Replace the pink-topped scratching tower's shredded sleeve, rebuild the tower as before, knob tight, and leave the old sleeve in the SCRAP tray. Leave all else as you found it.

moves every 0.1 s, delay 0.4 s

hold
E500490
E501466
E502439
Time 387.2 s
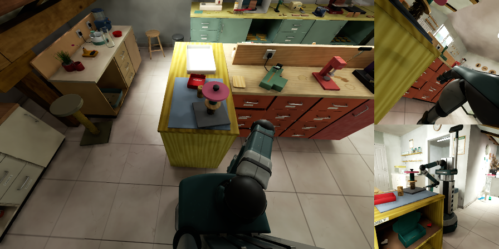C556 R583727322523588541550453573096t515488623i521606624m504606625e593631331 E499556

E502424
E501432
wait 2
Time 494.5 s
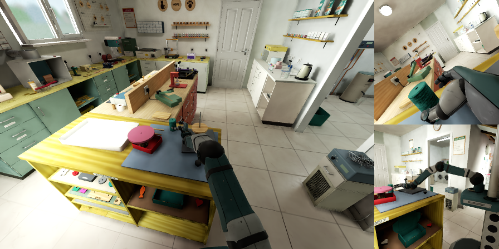C536 R482653459422522558560500580069t515505624i521589626m504589625e526596334 E500536

Rt500504500i500495500m500495500
Rt500504500i500495500m500495500
Rt500504500i500495500m500495500
R500499500t500504500i500495500m500495500
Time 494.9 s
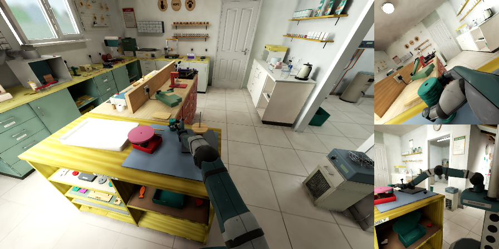C536 R476653464421523556558500582059t515509624i521584625m504584625e525603335 E500536

R500500500500500500500t500504500i500495500m500499500
Rt500499500i500495500m500501500
Ri500498500
Rt501512499i500493499m500495499
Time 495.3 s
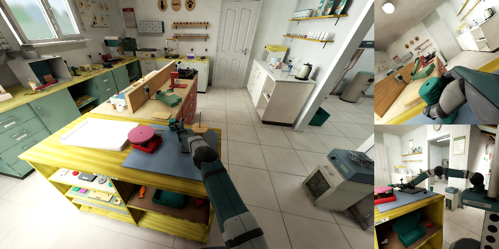C536 R475653464420522556558500582049t515514624i521578626m504578625e524605335 E500536

Rt502526495i499486497m500491498
Rt503535491i499480494m500488497
R500499500
R500497500t502531491i499478494m500487497
R500495500
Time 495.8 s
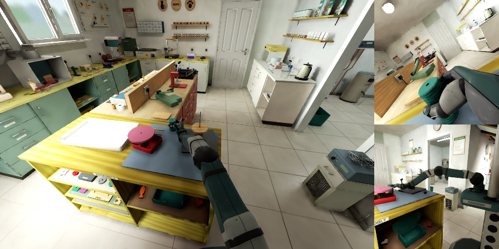C536 R475653464420523556558500582046t515515624i521574625m504577625e524605335 E500536

R500491500t502530492m501486497
R500489500m501487497
R500490500
R500493500
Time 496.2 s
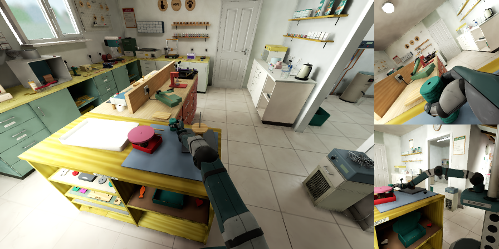C536 R475653464420523556558500582041t516519624i521573625m504576625e524605335 E500536

hold
R500499500
hold
hold
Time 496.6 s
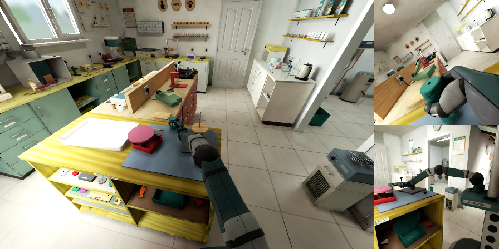C536 R475649464420522556558500582041t515518624i521573625m504576625e524602335 E500536

R501495497
R502488493
R505478489
R508469485
R513460482500501499500
R518454481
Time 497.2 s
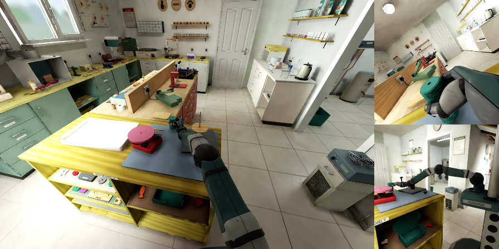C536 R475648464420522556558500582041t515518624i521573625m504576625e524600334 E500536

R521453481500502499500
R523453482500502499500t501531491
R524454482499502499500
R525454482499503499500
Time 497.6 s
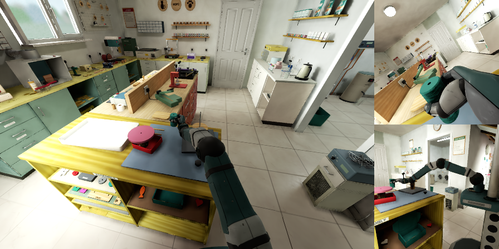C536 R479635458421523557558500581041t515518624i521573625m504576625e527585330 E500536

R526455482500503499500
R529458482500503499500
R532460480500504499500
R535463479500504500500
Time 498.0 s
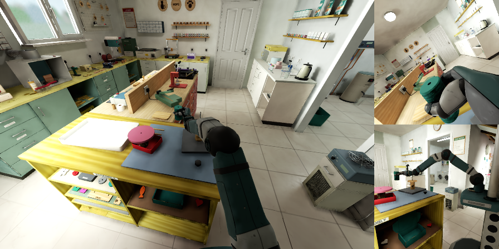C536 R489615450423524560561499579041t514519624i521573625m504576625e532566319 E500536

R538468479499505500500
R539474479499505499500
R536482481500505499500
R531491484500504499500
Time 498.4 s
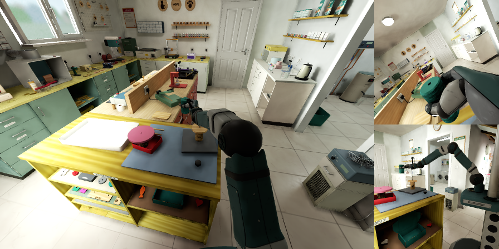C536 R502597442427525563565499576041t514519624i521573625m504576625e538553307 E500536

R521501490500503499500
R512508494500502500500
R505509498
R502508500t503530492m500486496
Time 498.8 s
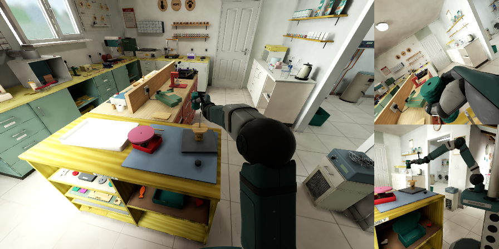C536 R518586433432525569571498571041t514519624i521573625m504576625e544544295 E500536

hold
R500501500
hold
hold
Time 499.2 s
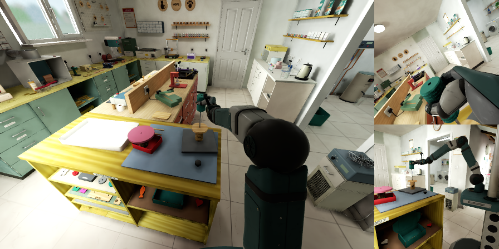C536 R525588430434526571573498568041t514519624i521573625m504576625e546543292 E500536

hold
R500502500498500500500
R500504501498500501500
R500505501498500501500
R500505500
R500505500
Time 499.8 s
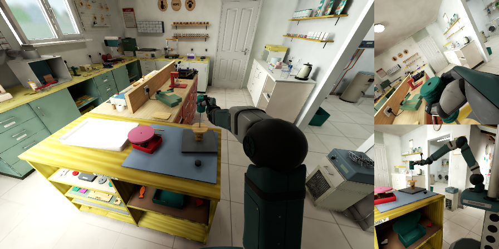C536 R525589430434526571573498568041t514518624i521573625m504576625e546543293 E500536

R500506500
R500506500
R500505500
R500504500
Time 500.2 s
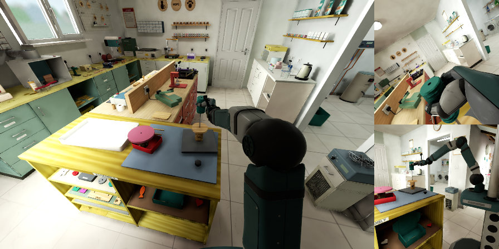C536 R525591431434527570573501568041t514518624i521573625m504576625e545544293 E500536

R500504500
R500503499
R500502499
R500501500t504530492i500479495
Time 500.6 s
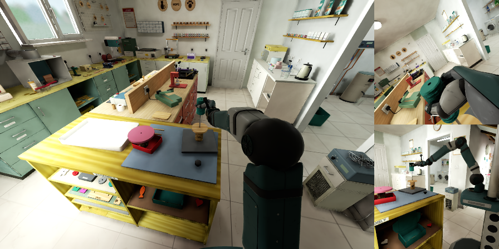C536 R524593431434527570573501568041t514518624i521573625m504576625e545544294 E500536

hold
hold
hold
R501504499
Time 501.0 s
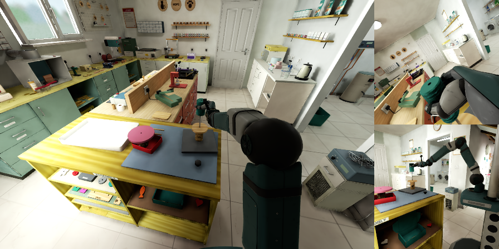C536 R524595431434527570573501568041t514519624i521573625m504576625e545544295 E500536

R501508500
R501512500
R500515500
R500521500500500501500
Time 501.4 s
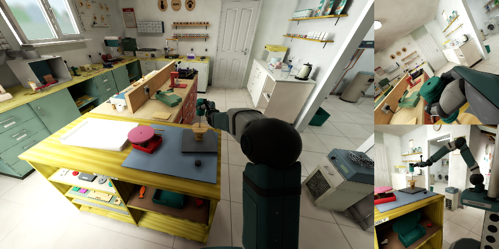C536 R524595431434527570573501568041t515518624i521573625m504576625e545544295 E500536

R500526500
R501530500500500500500
R501532500
R500529500
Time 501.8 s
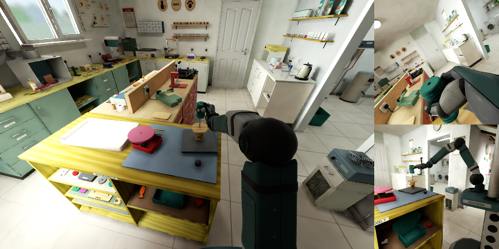C536 R525601431434527570573501568041t515518624i521573625m504576625e545545297 E500536

R500524500
R500517500
R500511500
R500507500
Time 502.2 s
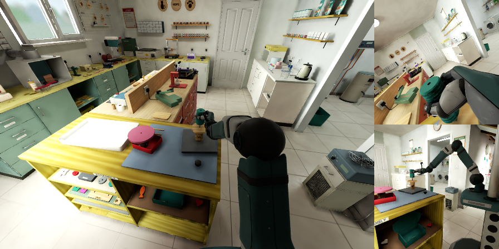C536 R525614431434527571573501568041t515518624i521573625m504576625e545549303 E500536

R500505500
R500503500
hold
hold
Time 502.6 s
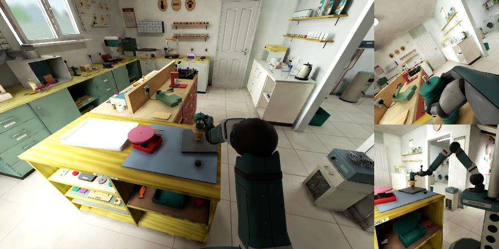C536 R525621431434526571573501568041t515518624i521573625m504576625e544552307 E500536

Rt501516497i499489498m500493498
R501500500t499500500i500499500m500499500
Rt500498500i500502500m500502500
R500500500t500497500i500504500m500504500
Rt500492500i500512500m500511500
Rt500486500i500518500m500515500
Rt500488500i500513500m500510500
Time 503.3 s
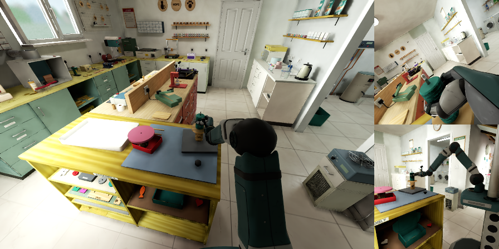C536 R525622431434526571573501568043t515517624i522573625m504576625e544553308 E500536

Rt500494500
R501500499t500507500i499493500m500493500
R505500494500501500500t500513500i499488500m500488500
R509500488t500503500i500498500m500496500
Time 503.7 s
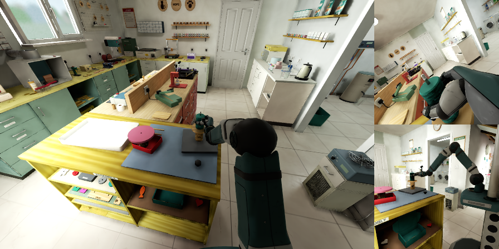C536 R525622431434527570573501568061t515509624i522584626m504586626e544552307 E500536

R516499480500502500500t500510500i500496500m500498500
R519499474500503501500t500504500i500496500m500496500
R514500472499503503500t501509499i500493499m500495499
R504501472497502507500t501519497i500485498m500490498
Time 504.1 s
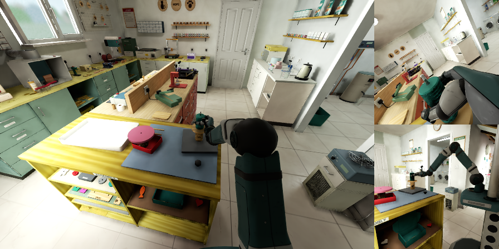C536 R526622430435527571574501568061t515508624i521584626m504585626e545552307 E500536

R489502470495501513500t500504500i500496500m500498500
R475502468493499517500t499495501i500503501m500501501
R464504472491498520500i500507501m500503501
R457507478489498521500
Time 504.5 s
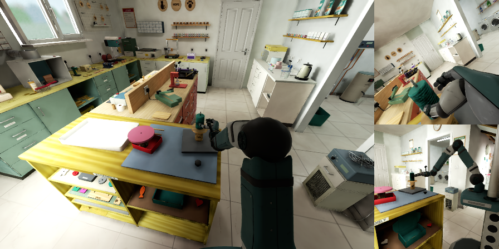C536 R532622420437526573576503565048t515516624i521579625m504580625e547547300 E500536

R452510486489498522500
R449513491489498521500
R448516495488498520500
R447517496488499520500
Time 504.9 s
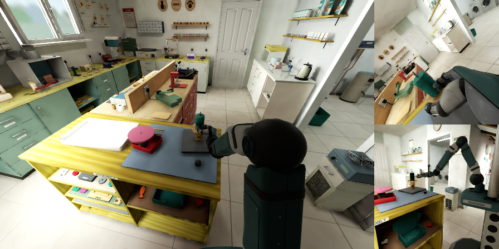C536 R523622407432517571573527563044t515518624i521577626m504578625e545543292 E500536

R447516496487500519500
R447516496487500518500
R448515496486501517500
R447514496486502516500
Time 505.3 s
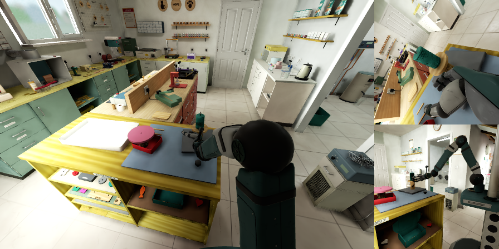C536 R500628402426505567555562556048t515515624i521578625m504578625e537545294 E500536

R446513495485502516500
R447513495485503515500
R451511495486503513500
R457508495488503510500
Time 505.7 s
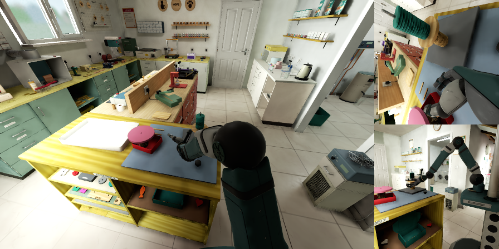C536 R478635401427499568536584540048t515515624i521578625m504578625e528549297 E500536

R469505496491502507500
R481503497494501504500
R491502498
hold
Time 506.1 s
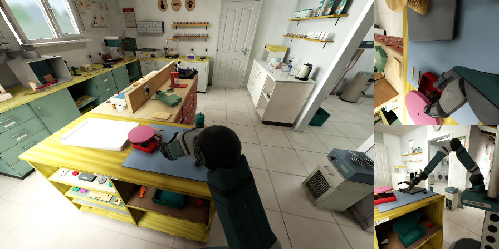C536 R459640399430498571520596522048t515515624i521578625m504578625e521552299 E500536

hold
hold
R498499502t501506500i500495500m500495500
R495499505
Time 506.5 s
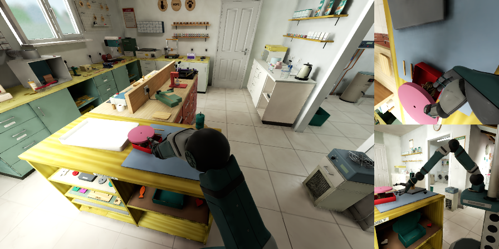C536 R449641398432500573513598512048t515515624i521578625m504578625e517555300 E500536

R491500510t500506500i500495500m500495500
R487500514t500505500i500495500m500495500
R485500516t500504500i500495500m500495500
R485500516t500504500i500495500m500495500
R489500512t500504500i500495500m500495500
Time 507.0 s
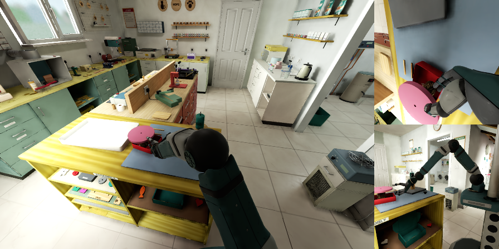C536 R448641399431500573513598512041t515519624i521575625m504575625e516555301 E500536

R493500507500500500500t500504500i500495500m500495500
R497499503t500505500i500495500m500495500
R499500501t500505500i500495500m500495500
Rt500505500i500494500m500495500
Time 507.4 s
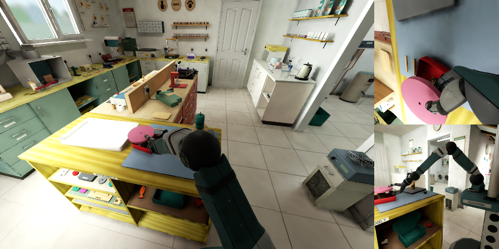C536 R442641406431500572513598512030t515524625i521569625m504569625e513560304 E500536

Rt500505500i500494500m500495500
Rt500505500i500500499m500495500
Rt500503500m500495500
Rt500500499m500495500
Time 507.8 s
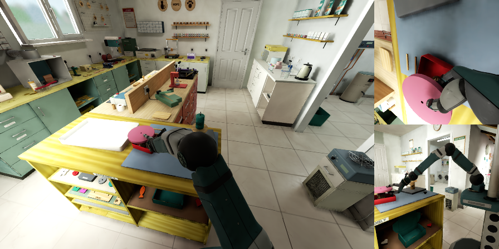C536 R440641408431500572513598512019t515529625i521564626m504563625e512562306 E500536

Rt500508497i500493498m500497498
Rt502525491i499483495m500493496
Rt504538482i499475490m501489493
Rt505540479i498474488m501487493
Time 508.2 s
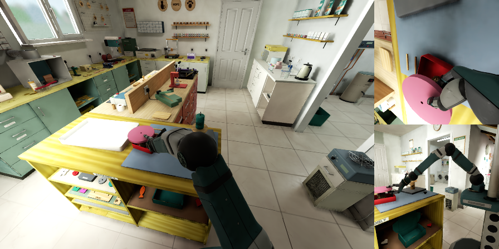C536 R440641408431500572513598512012t515533625i521562625m504558626e512562306 E500536

Rm501486492
R500499500i501474487
R500497500
R500495500
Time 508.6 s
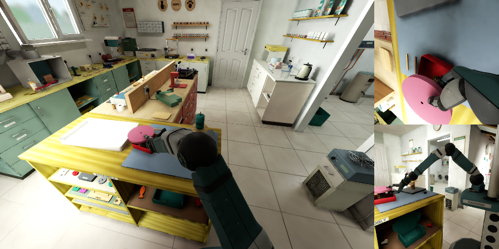C536 R440641408431500572513598512008t515535624i520559625m504557625e512562306 E500536

R500491500
R501489500
R501490500
R500493500
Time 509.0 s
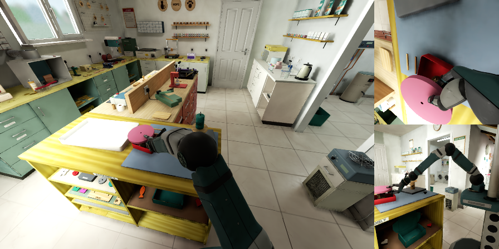C536 R440641408431500572513598512007t516536624i522559625m504558625e512562306 E500536

R500496500
hold
hold
hold
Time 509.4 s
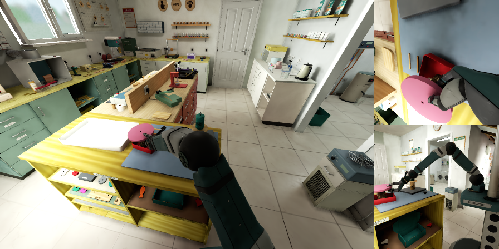C536 R440637408431501572513598512007t516536624i522559625m504558625e513560304 E500536

R504497500
R510493500501501501500
R521487501501503501500
R530481502500505501500
R538476502500506501500
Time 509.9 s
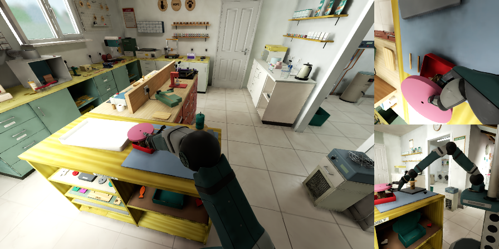C536 R440636408431500572513598512007t516536624i522559625m504558625e513560304 E500536

R543474502500507501500
R545473503500507501500
R545472503500507501500
R545472503500508501500
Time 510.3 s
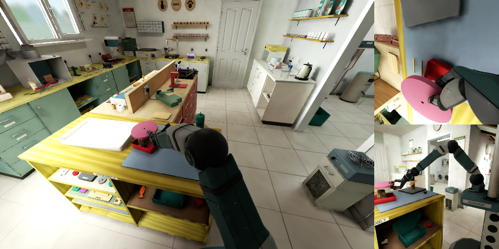C536 R448631408434500575513598512007t516536624i522559625m504558625e518555301 E500536

R546472504501508502500
R546473504501508501500
R546473504500508501500
R545473504500508501500
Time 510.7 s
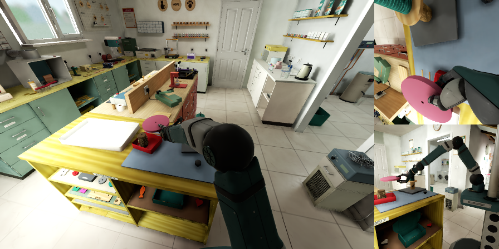C536 R467620409442499581513599510007t516536624i522558625m504558625e527547295 E500536

R546474504501508501500
R548478504501509501500
R549481504500509501500
R550486504500510501500
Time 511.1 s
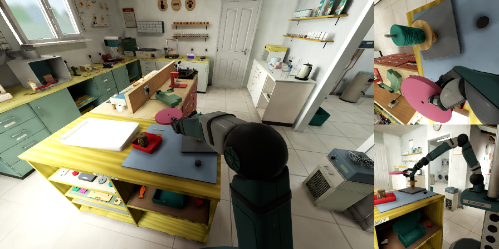C536 R487608411452498588512599509007t516536624i522558625m504558625e535542287 E500536

R549492505501510502500
R544499505501509502500
R537504504501507501500
R524509502501505500500
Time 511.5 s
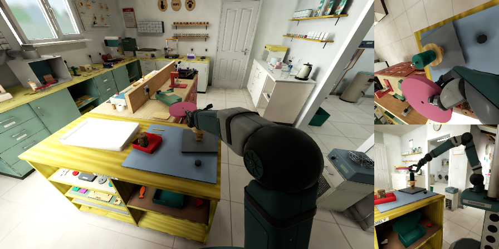C536 R507598412463497593512599508007t516536624i522558625m504558625e541539281 E500536

R514512501
R507511501500501500500
R503508500
R500504500
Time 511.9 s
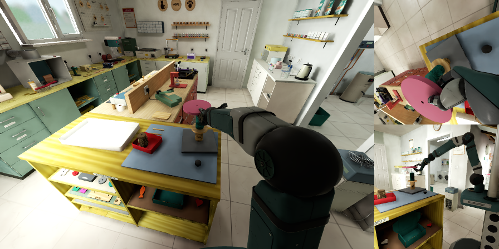C536 R526597414475496597511599507007t516536624i522558625m504558625e545538280 E500536

R500501500
hold
hold
hold
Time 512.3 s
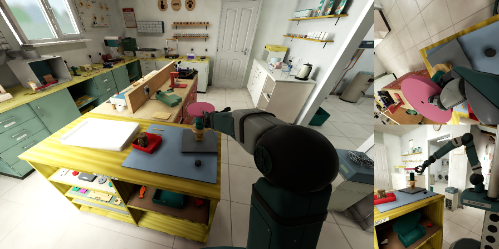C536 R529602415477495597511599507007t516536624i522558625m504558625e545539281 E500536

R500502500
R500504501i498474487
R500505501501500500500
R500505500
R500506499
